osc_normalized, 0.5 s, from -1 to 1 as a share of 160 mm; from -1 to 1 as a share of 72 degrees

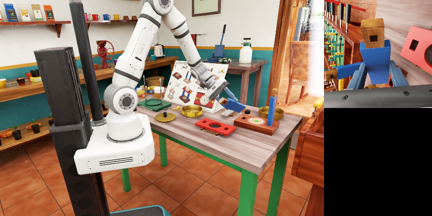R 558 47 136, 52 -58 -63, -59 30 -75, 43. Base. Camera 127 -784 477, 11 93 -36, 99 -15 -6

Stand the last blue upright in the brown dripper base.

[0.312, 0.179, 0.129, -0.357, 0.299, 0.316, 0.43, 0.000, 0.000, 0.000]
